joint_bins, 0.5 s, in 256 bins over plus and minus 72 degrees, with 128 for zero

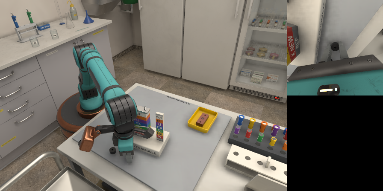R joints 5 37 54 0 88 111, 1006 -87 27, 0 0 -100, 89 -45 0, 24. Camera 1478 -254 649, -72 38 -58, 50 86 -7

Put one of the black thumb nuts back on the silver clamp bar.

127 128 113 128 143 70 0
